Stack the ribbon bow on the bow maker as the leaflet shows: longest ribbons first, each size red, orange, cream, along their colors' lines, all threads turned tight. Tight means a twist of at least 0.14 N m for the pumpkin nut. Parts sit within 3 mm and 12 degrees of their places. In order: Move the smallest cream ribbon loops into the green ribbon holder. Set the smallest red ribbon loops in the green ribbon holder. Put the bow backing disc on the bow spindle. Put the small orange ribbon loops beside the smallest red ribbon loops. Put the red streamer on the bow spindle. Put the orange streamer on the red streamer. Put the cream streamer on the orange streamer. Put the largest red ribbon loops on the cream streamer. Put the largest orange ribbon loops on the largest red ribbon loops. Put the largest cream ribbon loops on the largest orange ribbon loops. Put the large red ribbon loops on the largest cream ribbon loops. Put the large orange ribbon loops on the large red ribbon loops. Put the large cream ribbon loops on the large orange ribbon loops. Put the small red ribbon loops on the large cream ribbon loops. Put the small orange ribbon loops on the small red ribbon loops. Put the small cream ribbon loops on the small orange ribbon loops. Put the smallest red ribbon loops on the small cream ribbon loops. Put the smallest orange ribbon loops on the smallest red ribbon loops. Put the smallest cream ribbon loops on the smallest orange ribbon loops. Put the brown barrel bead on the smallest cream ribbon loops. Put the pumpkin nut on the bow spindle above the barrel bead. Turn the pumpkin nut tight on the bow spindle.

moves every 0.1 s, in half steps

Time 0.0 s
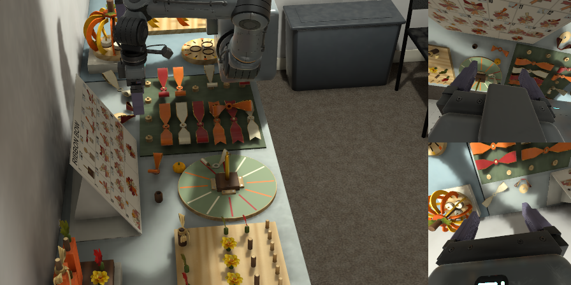C537 R422739739500600500510500400094e478670803 L444750631500600500490500600094e520683636

hold
R500498500 L500498500
R500492500e500492500 L500492500e500492500
R500486500e500484500 L500486500e500486500
R500480500e499478501 L500480500e500478500
R500474500e499472501 L500474500e500474500
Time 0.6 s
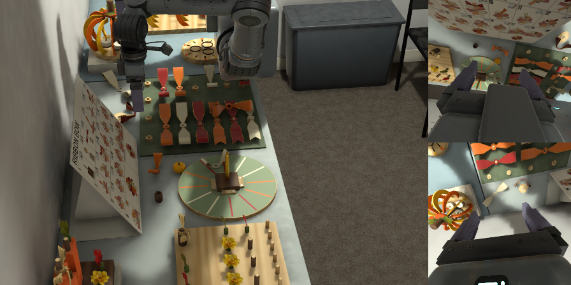C537 R422736739500600500510500400094e478667803 L444748631500600500490500600094e520680637

R500466500e500466500 L500466500e500466497
R500460500e500462500 L500460500e500462500
R499454499e503460497 L500454500e498458504
R500452500e504460496 L500452500e500456506
R500456500e503460497 L500456500e500458503
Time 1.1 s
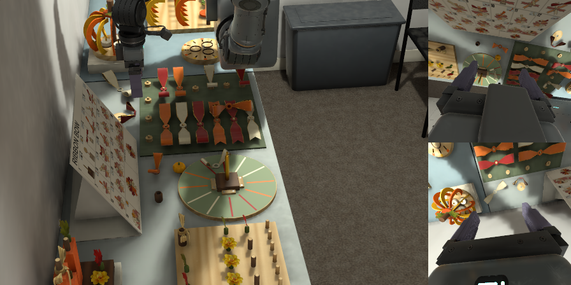C537 R422724739500600500510500400094e479656802 L444736631500600500490500600094e520669637

R500458500e501460499 L500458500e499460501
R500460500e500460500 L500460500e499460501
R500462500e500460500 L500462500e500460500
R500460500e500460500 L500460500e500460500
R500462500e499460501 L500462500e499462499
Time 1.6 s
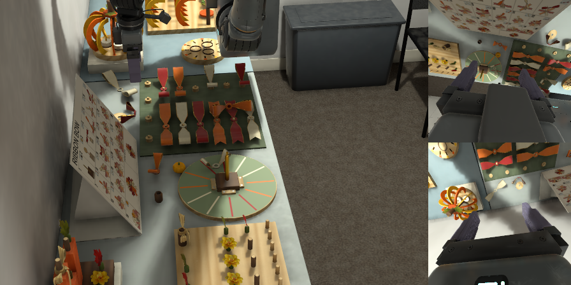C537 R422712739500600500510500400094e479645802 L444724631500600500490500600094e520657637

R500462500e499460501 L500462500e500460500
R500462500e499460501 L500462500e500460500
R500460500e500460500 L500458500e500460500
R500460500e500460500 L500460500e499462499
R500462500e500460500 L500462500e499462499
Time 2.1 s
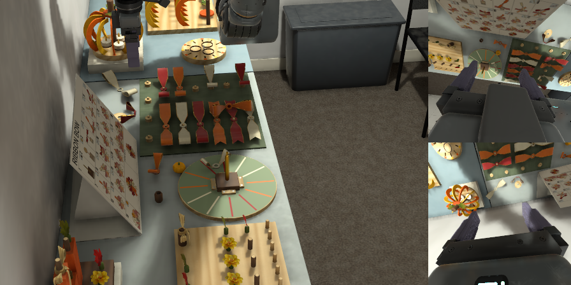C537 R422701739500600500510500400094e479634802 L444713631500600500490500600094e520646637

R500460500e500460500 L500460500e500460500
R500458500e500460500 L500460500e500458500
R500460500e499460501 L500462500e500460500
R500460500e500460500 L500460500e500460500
R500460500e500460500 L500458500e500460500
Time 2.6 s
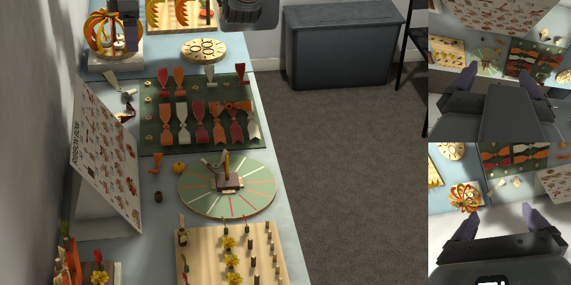C537 R422691739500600500510500401094e479623802 L444703631500600500490500600094e520635637

R500462500e500460500 L500460500e500460500
R500460500e500460500 L500460500e499460501
R500460500e500460500 L500460500e500460500
R500458500e500460500 L500460500e500460500
R500460500e500460500 L500462500e500460500
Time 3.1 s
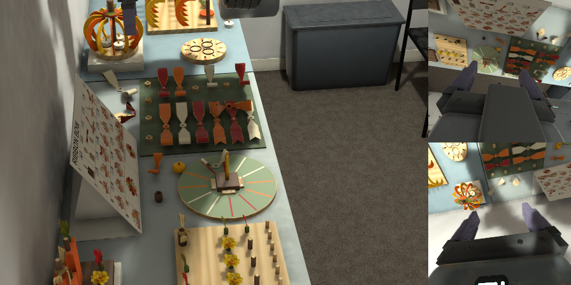C537 R422678739500600500510500400094e479611802 L444690631500600500490500600094e520624637

R500462500e500460500 L500460500e500460500
R500460500e500460500 L500460500e500460500
R500460500e500460500 L500460500e500460500
R500462500e500460500 L500462500e500460500
R500460500e500460500 L500460500e500460500
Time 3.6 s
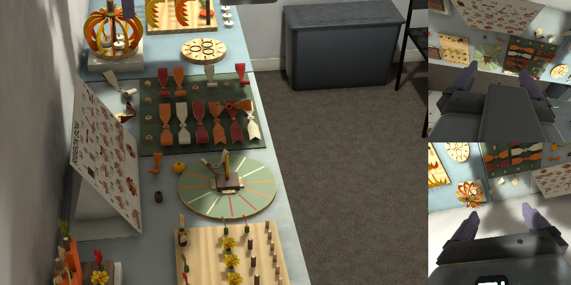C537 R422667739500600500510500400094e479600802 L444679631500600500490500600094e520612637

R500460500e499460501 L500460500e499462499
R500460500e500460500 L500460500e500460500
R500460500e500460500 L500460500e500460500
R500460500e500460500 L500460500e500460500
R500462500e500460500 L500460500e500460500
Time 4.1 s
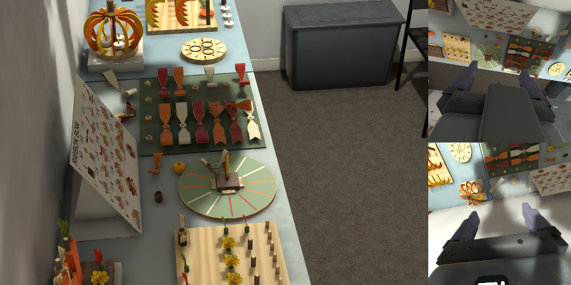C537 R422656739500600500510500401094e479589802 L444668631500600500490500600094e520601637

R500464500e499460501 L500464500e499462499
R500468500e497462503 L500468500e500464494
R500474500e494464503 L500474500e502468493
R500482500e496476501 L500482500e502478496
R500488500e499488501 L500490500e499488499
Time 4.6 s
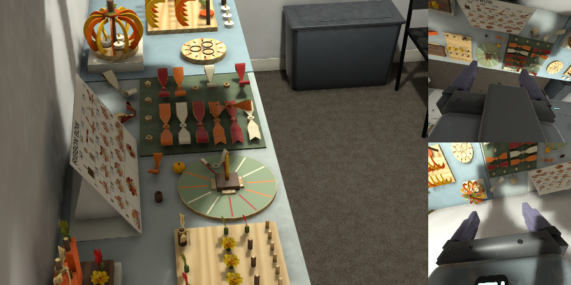C537 R422648739500600500510500401094e478579803 L444660631500600500490500600094e520592636

hold
hold
L500498500
hold
hold
hold
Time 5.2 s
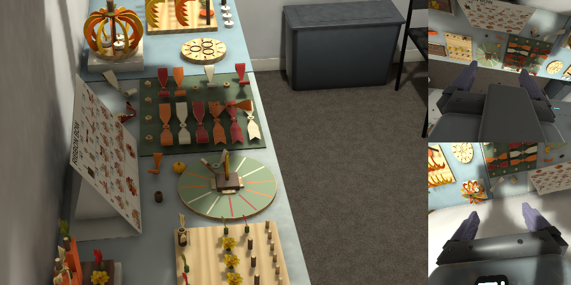C537 R422647739500600500510500400094e478579803 L444659631500600500490500600094e520592636

B499504501
B497511503
B494519505
B491526508
B489533510
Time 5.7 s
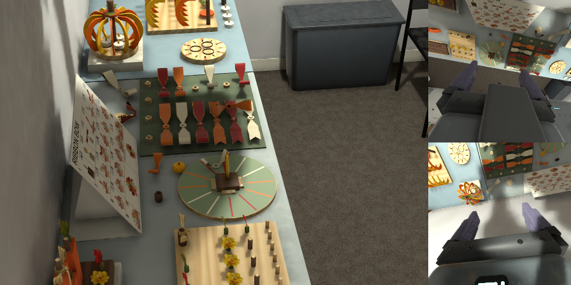C537 R426647728500600500512500401094e480579795 L451659621500600500488500599094e525592629

B487540511
B485546513
B483551515
B482555516
B481558516
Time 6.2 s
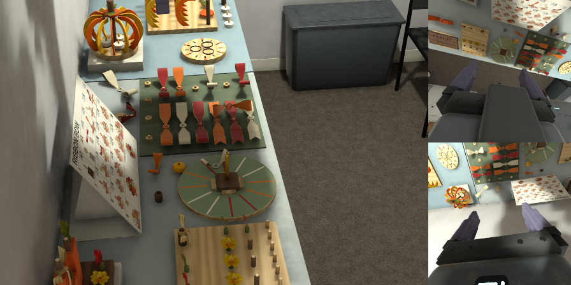C537 R438647700500600500517500401094e490579767 L468659594500600500483500599094e543592604

B480561517
B479564518
B478565519
B478565519
B478564519
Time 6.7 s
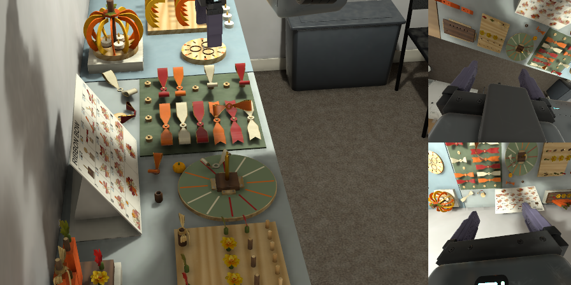C537 R460647656500600500524500403094e505579731 L498659553500600500476500597094e570592572

B479563518
B480561517
B481557516
B482553516
B484548514
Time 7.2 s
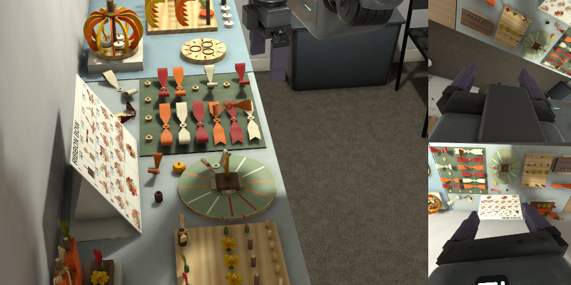C537 R481647621500600500531500405094e521579698 L526659521500600500469500595094e596592544

B486543512
B488537511
B491530509
B493523506
B495515504
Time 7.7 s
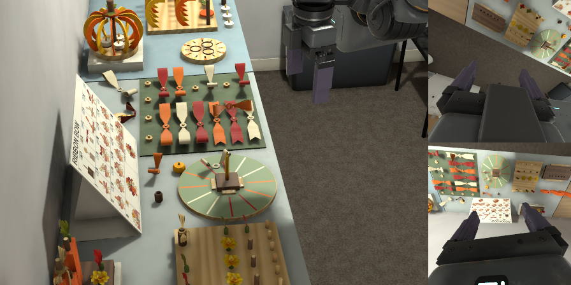C537 R493647603500600500534500406094e531579680 L541659504500600500466500594094e612592529

B497508503
hold
hold
hold
hold
hold
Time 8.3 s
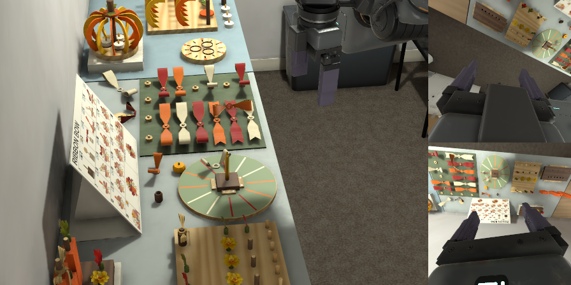C537 R493647602500600500534500406094e532579678 L542659503500600500466500594094e614592527

R503522509500504500500
R502546517500512500500
R503568527500532500500
R505582531500550500500
R504586534500558500500
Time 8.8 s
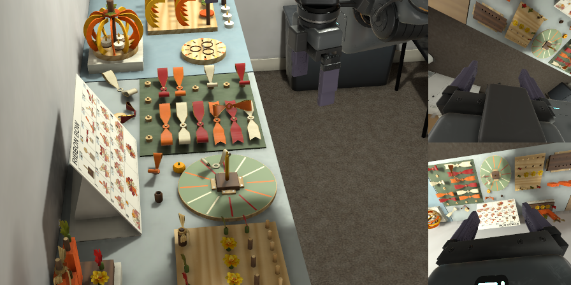C537 R494659607500600500517500401094e523581684 L542659503500600500466500594094e614592527

R503586533500560500500e428534529
R503586533500562500500e420542525
R504584534500564500500
R506584533500562500500
R505586531500562500500
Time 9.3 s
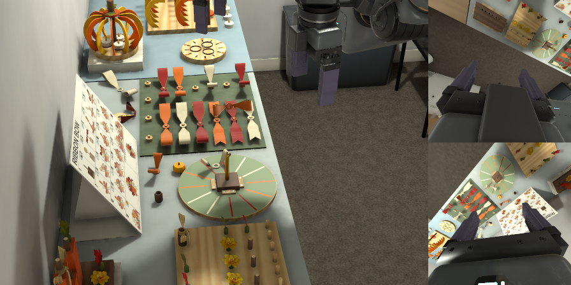C537 R495686617500600500453500412094e503592691 L542659503500600500466500594094e614592527

R503586533500562500500
R504584534500562500500
R504584534500564500500e462538503
R505584531500564500500
R505584531500562500500
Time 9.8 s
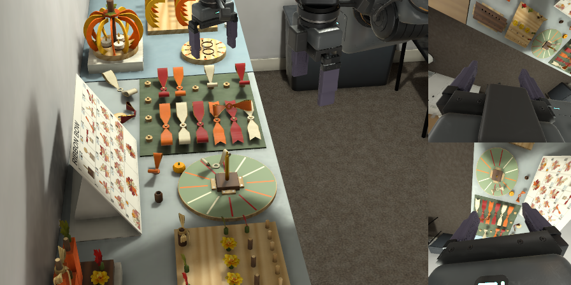C537 R496708625500600500414500449094e491603692 L542659503500600500466500594094e614591527

R504586534500562500500
R504586534500558500500
R505584531500550500500e468550495
R505568526500532500500
R502546520500516500500
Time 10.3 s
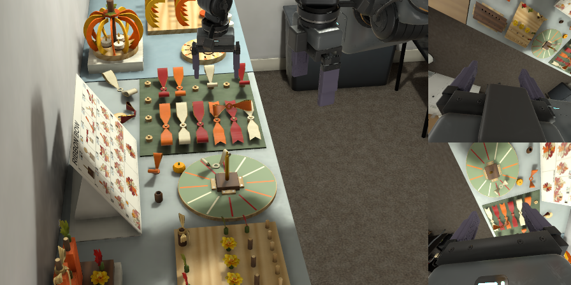C537 R498731634500600500400500500094e481618691 L542659503500600500466500594094e614592527

R501524510
hold
hold
hold
hold
R501520501500504500460
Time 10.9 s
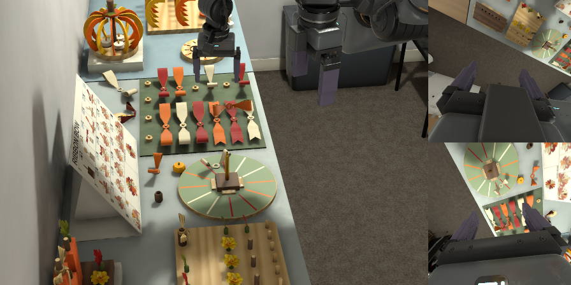C537 R498736636500600500400500504094e480620691 L542659503500600500466500594094e614592527

R504546504500512500460
R508572506500530500460e466578490
R508590506499548501500e457616501
R510602507499556501500e468618495
R510606510501558501460e478614494
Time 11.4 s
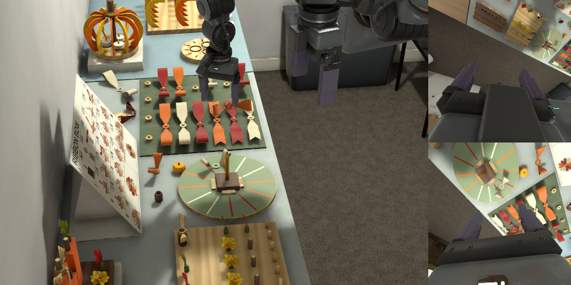C537 R500757638500600500407500537072e471642689 L542659503500600500466500594094e614592527

R511606509500558500469e486620505
R511604509500556500500
R508600509500554500500e504604510
R508592506499548501500e509598519
R508570509499532501500e511570512
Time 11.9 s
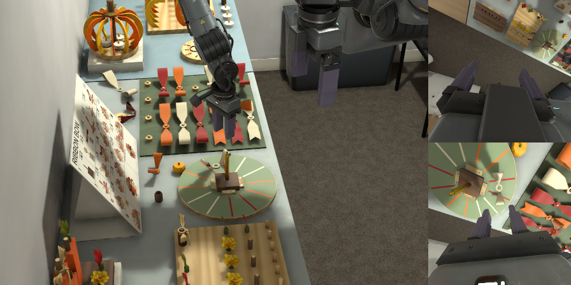C537 R502783640501600501435500576041e471673691 L542659503500600500466500594094e614592527

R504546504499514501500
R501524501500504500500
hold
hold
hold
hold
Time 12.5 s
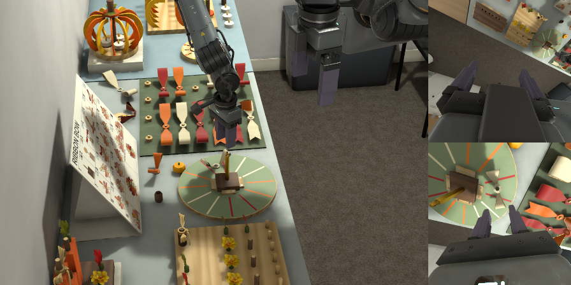C537 R503792641500600500444500583041e472678692 L542659503500600500466500594094e614592527

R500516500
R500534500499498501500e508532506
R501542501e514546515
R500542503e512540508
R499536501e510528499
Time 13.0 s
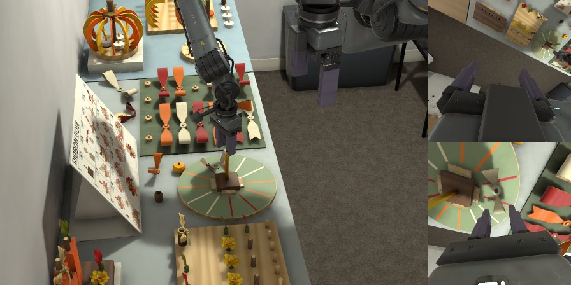C537 R504801641500600500443500582041e474686693 L542659503500600500466500594094e614592527

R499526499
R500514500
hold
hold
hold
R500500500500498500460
